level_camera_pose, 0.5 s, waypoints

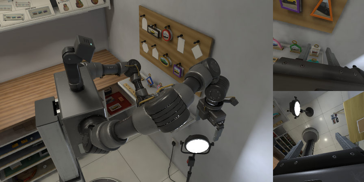R 271 690 592, 0 100 0, 37 0 -93, 110. L 229 976 1099, 78 34 52, 55 0 -83, 52. Base. Camera 1209, -2 63 77, 100 3 0
R568673398500600500537500407110 L557744525578534552555500417052 B500500500

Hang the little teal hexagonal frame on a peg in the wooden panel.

L556771523578535552555500417052
